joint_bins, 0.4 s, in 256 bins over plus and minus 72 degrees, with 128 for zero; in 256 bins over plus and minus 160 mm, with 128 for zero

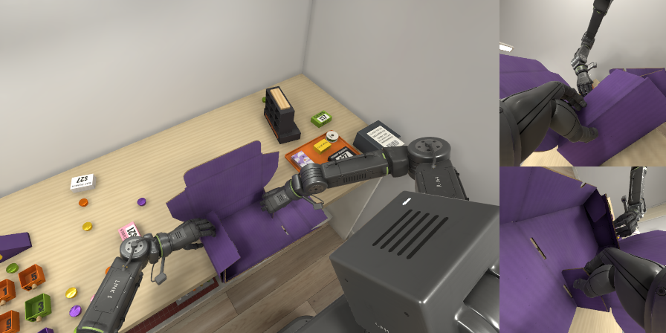R joints 73 56 -98 115 70 -30 -36, 473 -118 35, 43 0 -90, 0 100 1, 0, tips 15 35 103, 18 44 106, 5 42 105, -9 41 100, -23 39 92. L joints 62 53 -82 91 -30 52 86, 469 112 80, -2 -56 -83, 4 83 -56, 41, tips 13 -11 105, 18 -64 105, 4 -66 105, -10 -67 102, -23 -68 92. Torso joints 738. Base. Camera 102 182 865, 53 -32 -79, -54 -84 -2

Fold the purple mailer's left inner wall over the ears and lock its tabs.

128 128 128 128 128 128 128 0 128 128 128 128 128 128 128 128 128 128 128 128 128 128 128 133 128 123 130 120 126 136 38 129 117 126 128 134 127 128 131 128 128 128 128 128 128 128 128 128 128 128
